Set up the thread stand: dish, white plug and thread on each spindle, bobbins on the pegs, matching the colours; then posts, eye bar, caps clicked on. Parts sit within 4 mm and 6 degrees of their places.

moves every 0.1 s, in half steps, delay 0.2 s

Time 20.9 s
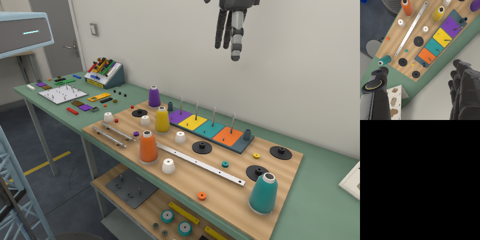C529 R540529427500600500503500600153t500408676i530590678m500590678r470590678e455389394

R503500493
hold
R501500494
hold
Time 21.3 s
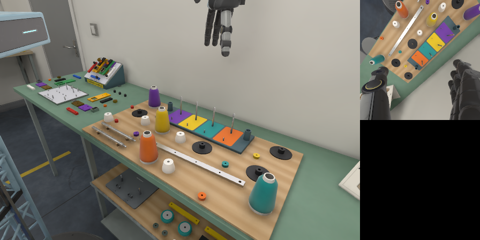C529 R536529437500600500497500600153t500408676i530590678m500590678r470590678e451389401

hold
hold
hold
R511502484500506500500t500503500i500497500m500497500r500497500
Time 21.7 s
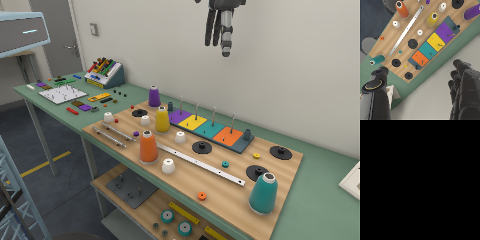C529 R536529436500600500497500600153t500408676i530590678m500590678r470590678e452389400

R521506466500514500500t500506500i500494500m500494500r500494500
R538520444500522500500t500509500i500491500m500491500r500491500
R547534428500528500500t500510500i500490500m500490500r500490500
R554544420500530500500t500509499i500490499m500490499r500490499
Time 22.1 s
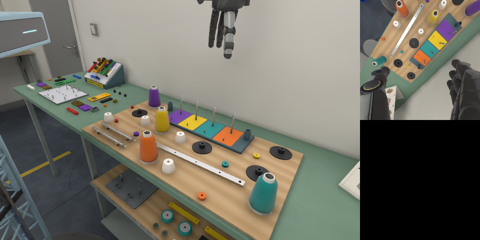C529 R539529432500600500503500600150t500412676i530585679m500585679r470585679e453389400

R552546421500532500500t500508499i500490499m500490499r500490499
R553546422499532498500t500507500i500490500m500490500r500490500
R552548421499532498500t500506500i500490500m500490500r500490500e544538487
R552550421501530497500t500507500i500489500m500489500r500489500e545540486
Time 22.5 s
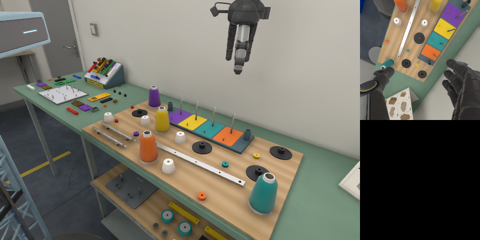C529 R549538416500600500525500597125t500423676i530571678m500571678r470571678e461395396

R553548422502530499500t500508499i500489500m500489500r500489500
R550548422500530500500t500508499i500489500m500489500r500489500
R550548425499530498500t500509499i500489500m500489500r500489500
R547544428499528498500t500509500i500489500m500489500r500489500
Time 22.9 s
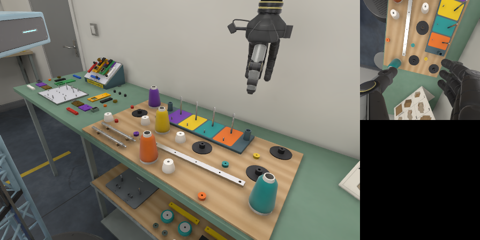C529 R560548400500600500546500589104t500432676i530558678m500558678r470558678e471403393

R541538437501526497500t500510500i500488500m500488500r500488500
R530526453501518497500t500510500i500488500m500488500r500488500
R517518471499512498500t500510500i500488500m500488500r500488500
R510506489t500510500i500489500m500489500r500489500
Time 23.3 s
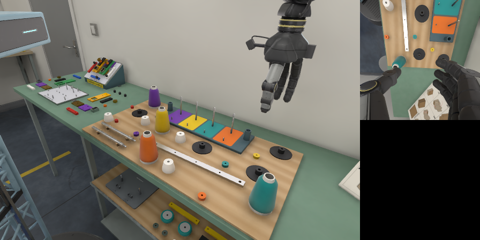C529 R569557386500600500562500578080t500442676i530545678m500545678r470545678e480413387

Rt500511500i500489500m500489500r500489500
Rt500512500i500495500m500495500r500495500
Rt500512500i500495500m500495500r500495500
Rt500512500
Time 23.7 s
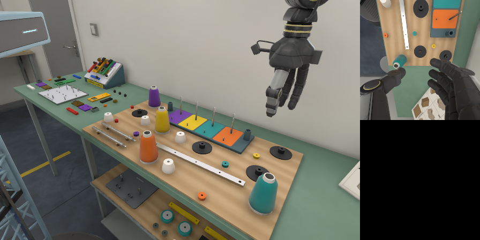C529 R571559384501600499565500576054t500454676i530531678m500531678r470531678e482416386

Rt500511500
R498500501t500507498i500495499m500495499r500495499
Rt500501500i500499500m500499500r500499500
Rt500502500i500501500m500501500r500501500
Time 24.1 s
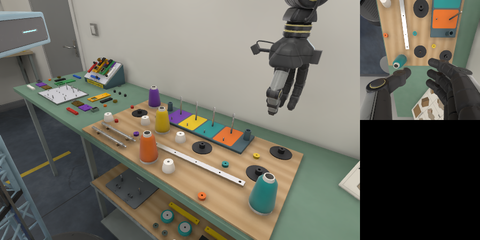C529 R571559384501600499565500576038t500467676i530528678m500528678r470528678e482415386

Rt500505500i500499500m500499500r500499500
Rt500514496i500493498m500493498r500493498
Rt500501500i500501500m500501500r500501500
R500502500t500497501
R500508500e499512503
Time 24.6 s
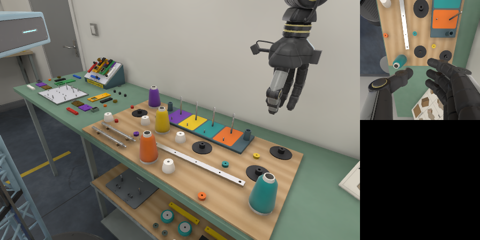C529 R571559384501600499565500576028t500473675i530525677m500525677r470525677e482415386

R500520500e498522504
R498530501e499532503
R500538500e500538500
R499548498e503548501
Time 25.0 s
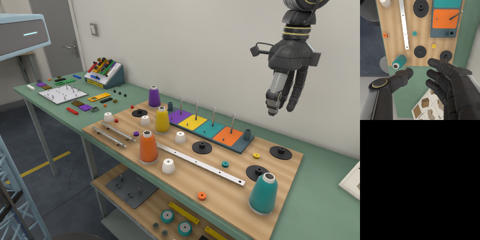C529 R571561384501600499565500576033t500471675i530527678m500527678r470527678e482418387

R499558498e504554500
R500552500e503550501
R500544500e502546499
R500542500e500544500
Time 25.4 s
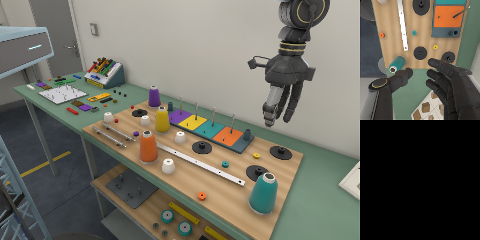C529 R571571384501600499565500576034t500470675i530527678m500527678r470527678e482427387

R500546500e502546499
R500544500e500544500
R500544500e500544500
R499540498e500544500
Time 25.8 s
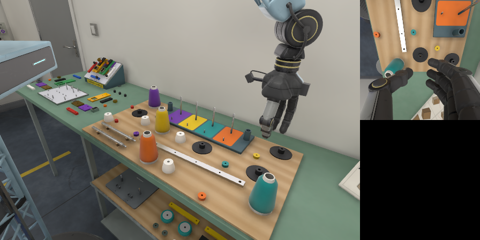C529 R571580384501600499565500576034t500470675i530527678m500527678r470527678e482436387

R500542500e500544500
R500544500e500544500
R500546500e502546499
R500546500e500546500
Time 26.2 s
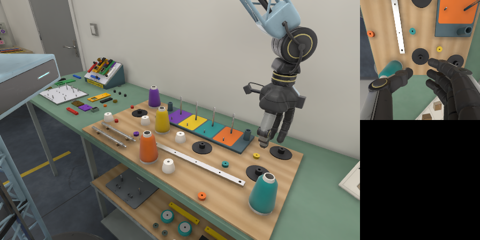C529 R571589384501600499565500576034t500470675i530527678m500527678r470527678e482445387

R500544500e500546500
R500544500e500546500
R500542500e500544500
R499544498e500544500
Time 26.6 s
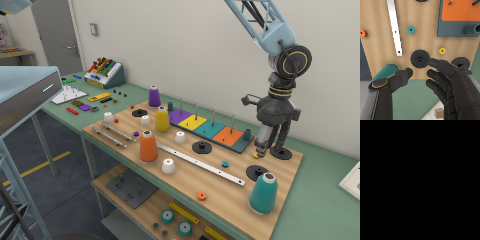C529 R571599384501600499565500576034t500470675i530527678m500527678r470527678e482455387

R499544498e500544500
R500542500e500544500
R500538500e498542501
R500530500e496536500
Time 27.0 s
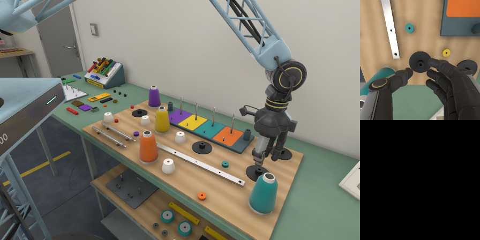C529 R571608384501600499565500576034t500470675i530527678m500527678r470527678e482464387

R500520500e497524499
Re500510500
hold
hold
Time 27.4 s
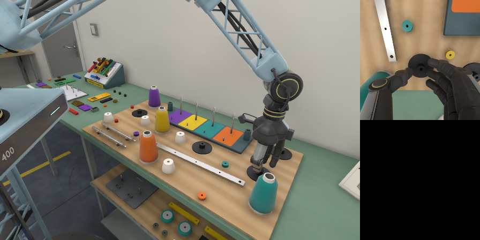C529 R571614384501600499565500576034t500470675i530527678m500527678r470527678e482471387

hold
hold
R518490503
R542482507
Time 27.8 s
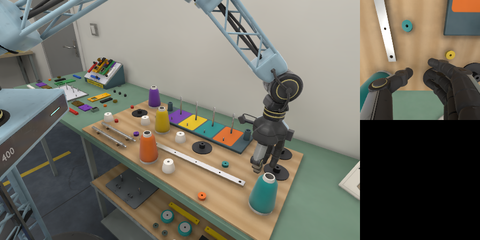C529 R571614384501600499565500576034t500470675i530527678m500527678r470527678e482471387

R566486511
R576500512501500502500
R563514511
R541522505
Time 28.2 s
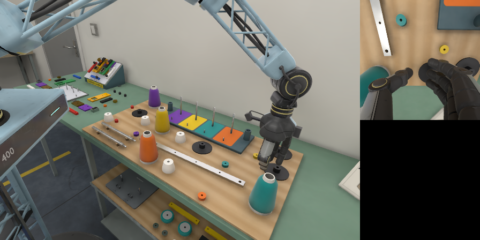C529 R579612385501600499565500576034t500470675i530527678m500527678r470527678e484475386

R517516504
hold
hold
hold
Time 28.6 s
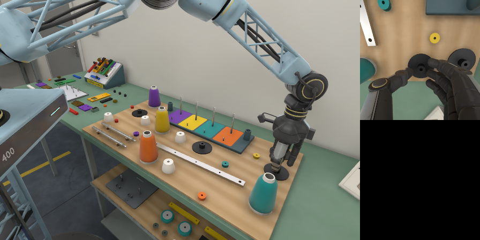C529 R588615387500600500565501576034t500470675i530527678m500527678r470527678e490485385

R500512500t500501500i500499500m500499500r500499500
R503524501499500498500t500504500i500496500m500496500r500496500
R503530501
R501524502t500504500i500496500m500496500r500496500
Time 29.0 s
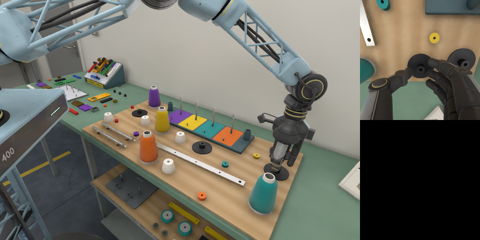C529 R588616387500600500565500576034t500470675i530527678m500527678r470527678e490485385

Rt500504500i500496500m500496500r500496500
Rt500504500i500496500m500496500r500496500
Rt500504500i500496500m500496500r500496500
Rt500504500i500496500m500496500r500496500
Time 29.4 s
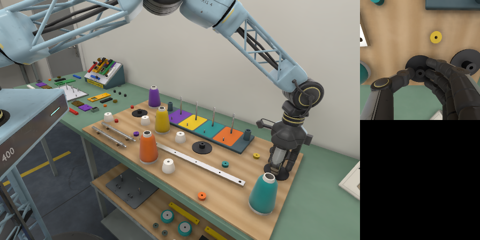C529 R588620387501600499565500576024t500475675i530522678m500522678r470522678e491488386

Rt500499500i500496500m500501500r500496500
Ri500496500r500496500
Ri500496500r500496500
Ri500496500r500496500
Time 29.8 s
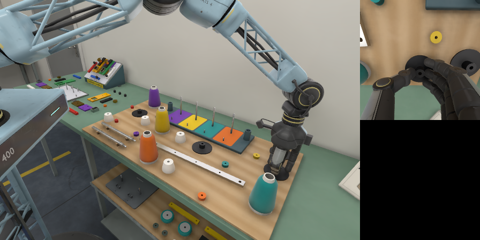C529 R588620387501600499565500576020t500477676i530518678m500521678r470518678e491488386

Ri500496500r500496500
Ri500496500r500496500
Ri500496500r500496500
Ri500496500r500496500
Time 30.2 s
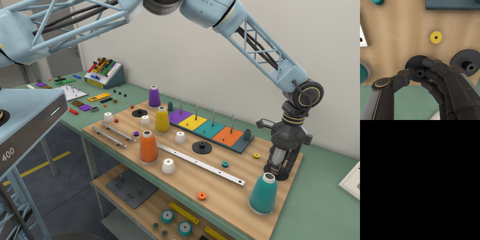C529 R588620387501600499565500576022t500476676i530513678m500522678r470513678e491488386

Ri500499500r500499500
Rt500503500m500498500
Rt500501500i500499500m500499500r500499500
Rt500504500i500497500m500496500r500497500
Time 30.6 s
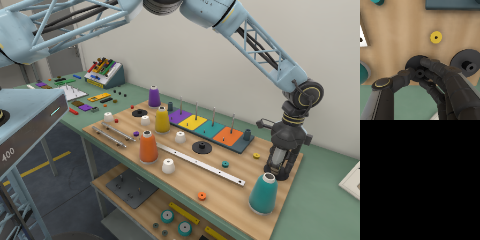C529 R588620387501600499565500576021t500477676i530509678m500521678r470509678e491488386

Rt500501500i500501500m500499500r500501500
Rt500503499i500500499m500498499r500500499
Rt500506498i500499499m500497499r500499499
Rt500507498i500497499m500496499r500497499
Rt500506498
Rm500494498
Rt500505498i500498500r500498500
R498498501e497500507
R495476508e490486511
R489450521m500493498e481466514
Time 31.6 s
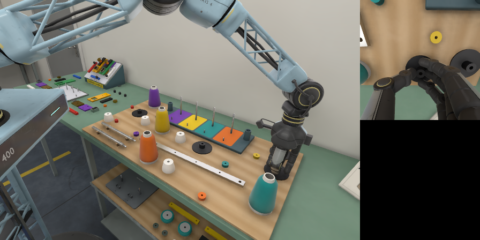C529 R588620387501600499565500576018t500480675i530506677m500521678r470506677e491488386

R480430543500498500500e469450522
R468428562500496500500e461444531
R460434576500494500500e456446539
R457440583500494500500
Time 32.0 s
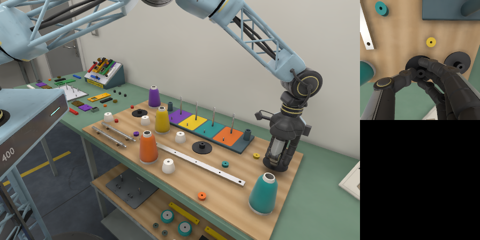C529 R586612391501600500565500576018t500480675i530504677m500521678r470504677e487482389

R454448585501494502500
R455452587501494502500
R456452588500494500500
R454456589500494500500
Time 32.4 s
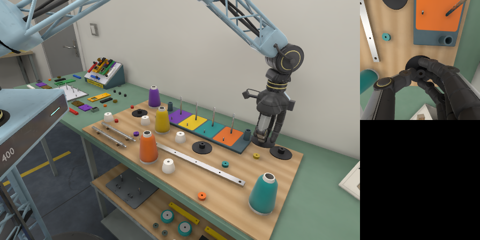C529 R578600408501600500561499579018t500480675i530504677m500521678r470504677e478472396

R452458590500494500500
R451464589501494502500e458480542
R455472587501494502500e462486542
R461486581e470494535
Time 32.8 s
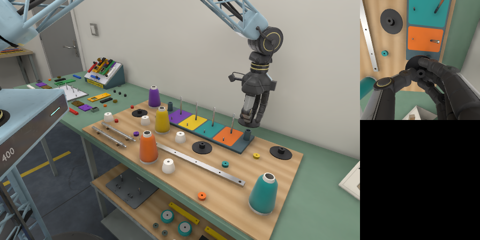C529 R568590426502600500558499582018t500480675i530504677m500521678r470504677e469464404

R472506557500496500500
R483520529
R494518509
hold
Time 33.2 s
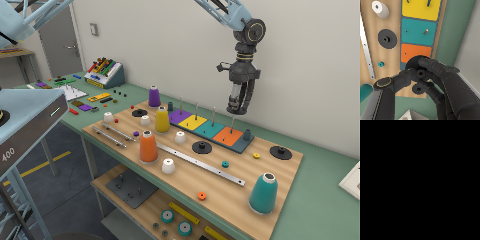C529 R560587442501600500555499583018t500480675i530504677m500521678r470504677e463463411

R502500499
hold
R500502500
R499508498503500498500
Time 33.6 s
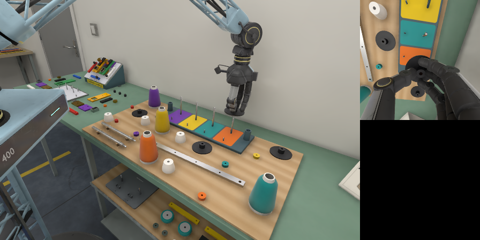C529 R559590443501600500555499584018t500480675i530504677m500521678r470504677e463464412

R501518497509500495500
R501528497
R501536497
R498558501
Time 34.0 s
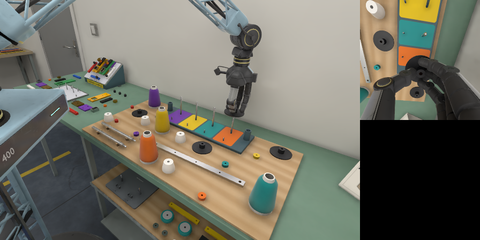C529 R560592444503600503555496584018t500480675i530504677m500521678r470504677e463463411

R498580501
R499588498
R502580499t500503499m500494498
R499558498t500501500m500498500
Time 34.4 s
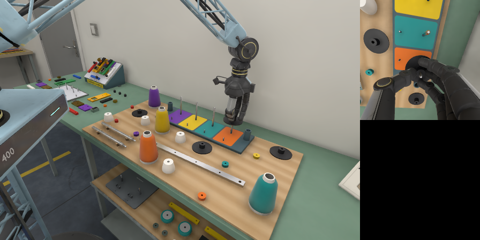C529 R560603443503600504555495584018t500480675i530504677m500521678r470504677e467468412

R500538500t500499500m500501500
R498516501i500501500r500501500
Rt500499500i500502500m500501500r500502500
Rt500499500m500501500
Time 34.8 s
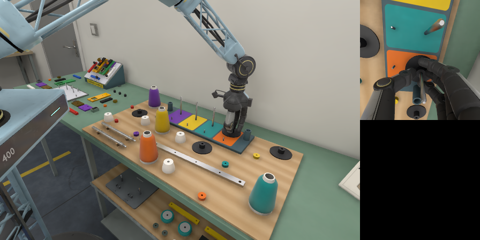C529 R560616443503600504555495584020t500480675i530504677m500522679r470504677e471475413

Rt500497500i500504500m500503500r500504500
Rt500493500i500510501m500506500r500510501
Rt500491500i500516501m500507499r500516501
Ri500516501m500504499r500516501
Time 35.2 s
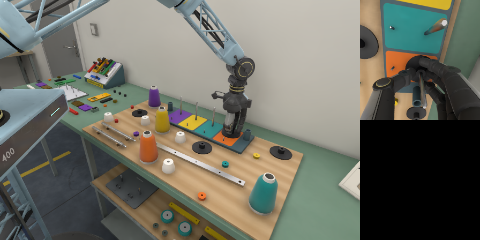C529 R560617443504600504555495584023t500478675i530507677m500524679r470507677e471476413

Rt500497501m500501500
Rm500498500
Rt500502500
R501500497t500502500i500501500m500497500r500501500
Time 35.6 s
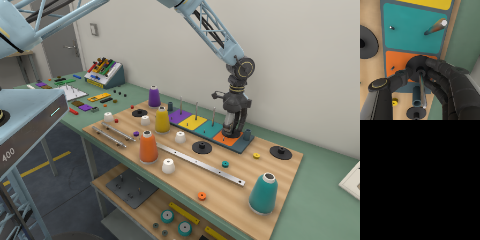C529 R560617443504600504555495584037t500470675i530523678m500530678r470523678e471476413

hold
hold
hold
R500472500t500498500i500502500m500501500r500502500e488484503
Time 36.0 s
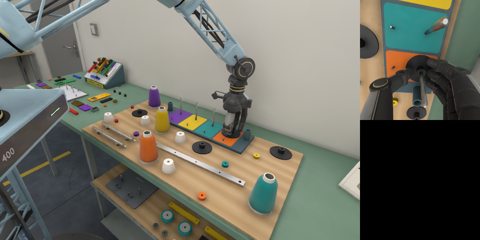C529 R560617443504600504555495584032t500472676i530525678m500527678r470525678e471476413

R500442500e480468498
R503412498e475454490
R510406489e479456485
R535424476498500501500
R557456463
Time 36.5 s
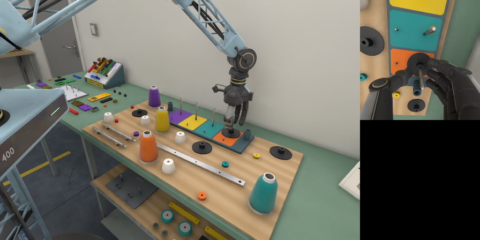C529 R560607443504600504554494584034t500470676i530527678m500527678r470527678e468470412

R577498450498502504500
R585526443
R586538442498502501500
R586540442497502499500
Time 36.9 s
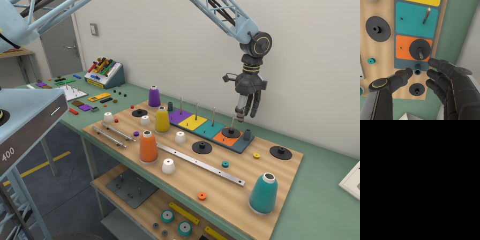C529 R570596436503600503555496583034t500470676i530527678m500527678r470527678e471470408

R585538443498502501500
R585540443498502501500
R581540445498502501500
R571542451
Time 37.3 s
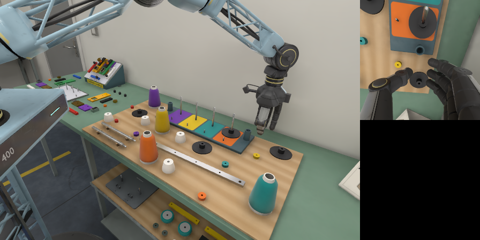C529 R587604424501600501556498583034t500470676i530527678m500527678r470527678e484487401

R552538466
R532532480499500498500
R514516492
R503508498
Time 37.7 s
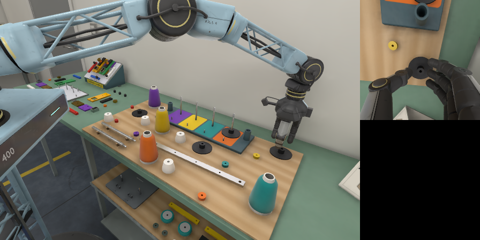C529 R602613414500600500557500582034t500470676i530527678m500527678r470527678e494506393

hold
R500498500
R501500502t500502500i500499500m500498500r500499500
R501512502t500505500i500496500m500495500r500496500
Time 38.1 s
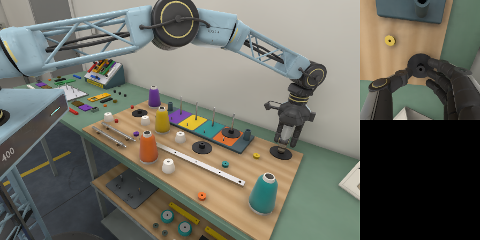C529 R604615413500600500557500582034t500470676i530527678m500527678r470527678e496510392

R501524502m500495500
R500528500t500505500i500496500m500495500r500496500
R500524500t500505500i500496500m500495500r500496500
Rt500505500i500496500m500495500r500496500
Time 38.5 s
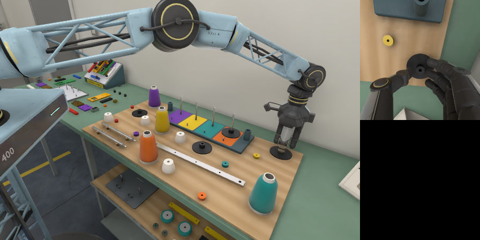C529 R604617413501600500557500582027t500473676i530525678m500524678r470525678e496512392

Rt500500501i500496500m500499500r500496500
R500500500t500499500i500496500r500496500
Ri500496500r500496500
Ri500496500r500496500
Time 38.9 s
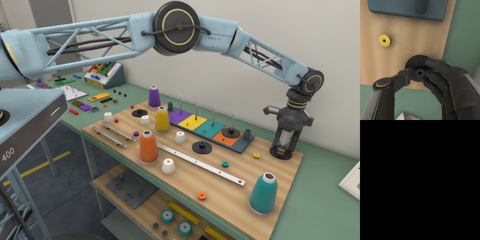C529 R604620414501600500557500582021t500477676i530520678m500521679r470520678e496514392

Ri500495500r500496500
Ri500495500r500495500
Ri500495500r500495500
Ri500495500r500495500
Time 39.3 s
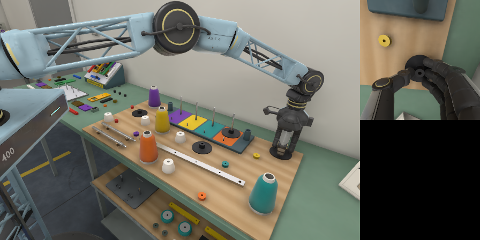C529 R604620414501600500557500582022t500475676i530515678m500521678r470515678e496514392

Ri500495500r500495500
Rt500501500i500501500m500499500r500501500
Rt500504498i500500499m500497499r500500499
Rt500507498i500499499m500496499r500499499
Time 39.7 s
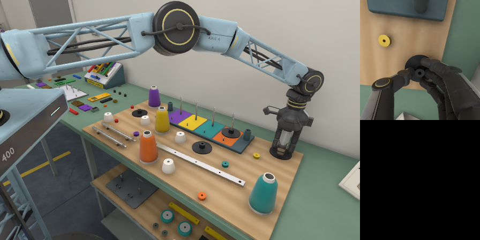C529 R604620414501600500557500582022t500475676i530509678m500521678r470510678e496514392

Rt500508497i500497499m500495498r500497499
Rt500507498
Rm500494498
R500496500
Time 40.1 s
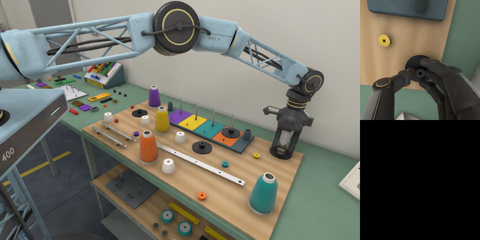C529 R604620414501600500557500582019t500478675i530508677m500521678r470508677e496514392

R498474501m500493498
R497446502e489464509
R488416507
R478404514
